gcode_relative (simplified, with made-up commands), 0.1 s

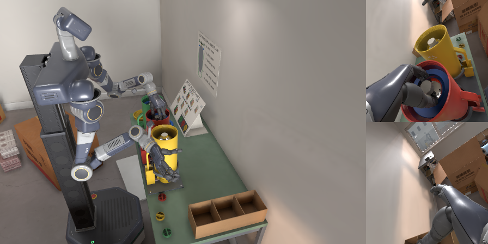R 421 -411 1030, 90 -31 -31, -34 -94 -5, 96, tips 16 -26 115, 21 120 115, 4 120 116, -12 120 113, -28 116 94. L 408 73 949, -2 -4 -100, -48 88 -3, 58, tips 18 -19 128, 24 -93 126, 6 -91 127, -10 -40 66, -22 -39 59. Base. Camera 218 -1157 1779, 23 79 -57, 96 -26 2

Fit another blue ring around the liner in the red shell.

T2 G91 G1 X0.0 Y0.0 Z0.0 A0.0 B0.0 C0.0 S96.0
T2 M100 (index) -0.4 1.5 0.7
